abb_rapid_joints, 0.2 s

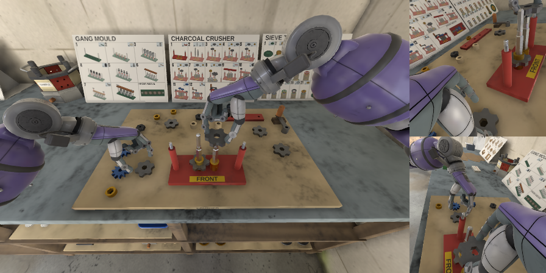R joints 105 44 -58 113 100 -74 13, 433 -30 170, -30 18 -94, 50 86 0, 24, tips 15 20 124, 15 74 125, 6 45 63, -10 43 56. L joints 52 54 -12 120 83 -79 7, 435 187 62, -22 -27 -94, -79 61 1, 34, tips 15 -13 124, 15 -80 125, 6 -43 74, -10 -40 66. Torso joints 366. Base. Head 0 45. Camera 186 0 408, 71 0 -71, 0 -100 0
T_ROB_R: MoveAbsJ [104.7,43.9,-58.2,113.1,100.0,-73.6,13.2], vmax, fine, tool0;
T_ROB_R: g_MoveTo 24.1;
T_ROB_R: Set_thumb [15.1,20.0,124.2];
T_ROB_R: Set_index [14.9,73.5,125.4];
T_ROB_R: Set_middle [6.5,44.7,63.2];
T_ROB_R: Set_ring [-10.1,42.9,55.6];
T_ROB_L: MoveAbsJ [52.0,54.5,-12.1,120.3,83.3,-79.0,6.9], vmax, fine, tool0;
T_ROB_L: g_MoveTo 33.5;
T_ROB_L: Set_thumb [14.6,-13.1,124.1];
T_ROB_L: Set_index [14.9,-80.1,125.1];
T_ROB_L: Set_middle [6.5,-43.1,73.8];
T_ROB_L: Set_ring [-9.8,-40.3,66.2];
Set_torso [366.2];
Set_base [0.0,0.0,0.0];
Set_head [0.0,45.1];

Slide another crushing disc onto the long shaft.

T_ROB_R: MoveAbsJ [103.4,44.2,-58.7,113.3,99.1,-72.8,13.2], vmax, fine, tool0;
T_ROB_R: g_MoveTo 9.3;
T_ROB_R: Set_thumb [16.0,31.7,122.1];
T_ROB_R: Set_index [16.2,61.8,123.4];
T_ROB_R: Set_middle [6.7,44.4,63.8];
T_ROB_R: Set_ring [-10.1,42.8,55.7];
T_ROB_L: MoveAbsJ [48.4,53.8,-12.2,119.3,81.6,-76.0,4.2], vmax, fine, tool0;
T_ROB_L: g_MoveTo 27.8;
T_ROB_L: Set_thumb [14.6,-19.1,124.0];
T_ROB_L: Set_index [14.9,-74.6,125.1];
T_ROB_L: Set_middle [6.5,-43.2,73.3];
T_ROB_L: Set_ring [-9.8,-40.3,65.5];
Set_base [-0.1,0.2,0.0];
